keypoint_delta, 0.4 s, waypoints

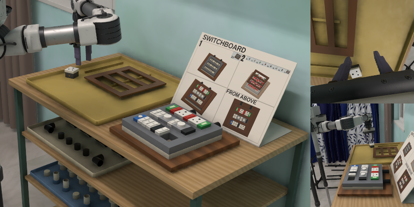R -254 702 1946, 3 100 -2, -49 0 -87, 57. Base. Camera 818, 2 41 91, 100 -5 0

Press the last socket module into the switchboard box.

R454517577488501504496500500 B500500500
